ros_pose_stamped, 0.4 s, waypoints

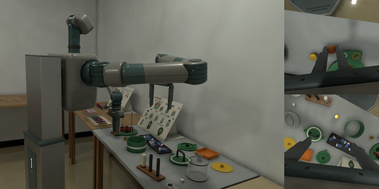R 437 -303 1079, 0 0 -100, 0 100 0, 128. L 429 95 807, 0 0 -100, 0 100 0, 25. Base. Camera -546 -1138 1348, 70 70 -16, 71 -70 4
right_pose: {position: {x: 0.4372, y: -0.3029, z: 1.0792}, orientation: {x: 0.000, y: -1.000, z: -0.001, w: 0.001}}
right_gripper: {position: 0.1280}
left_pose: {position: {x: 0.4289, y: 0.0950, z: 0.8070}, orientation: {x: 0.001, y: 1.000, z: 0.000, w: 0.000}}
left_gripper: {position: 0.0246}
base: {forward: 0.0000, left: 0.0000, turn_left: 0.000}

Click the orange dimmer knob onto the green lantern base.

right_pose: {position: {x: 0.4369, y: -0.3022, z: 1.0797}, orientation: {x: -0.001, y: -1.000, z: 0.001, w: 0.001}}
left_pose: {position: {x: 0.4706, y: 0.1731, z: 0.8270}, orientation: {x: 0.000, y: 1.000, z: -0.001, w: -0.001}}
left_gripper: {position: 0.0000}
base: {forward: -0.0004, left: -0.0003, turn_left: 0.000}
